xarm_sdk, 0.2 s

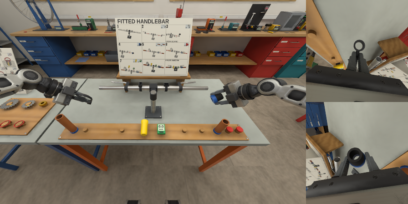R 518 -338 963, 52 39 -76, -62 -44 -65, 47. L 495 333 975, 29 -55 -78, 89 -14 43, 9. Base. Head 0 46. Camera 121 0 1345, 70 0 -72, 0 -100 0
right.set_servo_cartesian([517.5, -338.2, 963.1, -139.6, 1.0, -54.0])
right.set_gripper_position(362)
left.set_servo_cartesian([495.0, 333.4, 974.9, 151.1, 26.9, 66.8])
left.set_gripper_position(69)
base.move(0.0, 0.0, 0.0)
head.move(0.0, 45.9)

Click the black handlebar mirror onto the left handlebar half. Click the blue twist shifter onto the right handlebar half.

right.set_servo_cartesian([535.4, -350.0, 970.2, -134.3, 8.9, -54.7])
right.set_gripper_position(285)
left.set_servo_cartesian([510.7, 335.8, 985.4, 143.2, 33.3, 59.8])
left.set_gripper_position(0)
